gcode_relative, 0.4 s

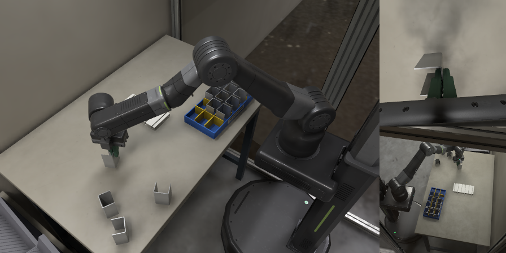R 568 452 72, 0 0 -100, -90 -43 0, 2. Base. Camera -22 839 960, 38 -54 -75, -82 -57 0

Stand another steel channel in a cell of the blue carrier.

G91 G1 X-3.9 Y-18.0 Z82.6 A-0.1 B0.1 C6.8 S0.0
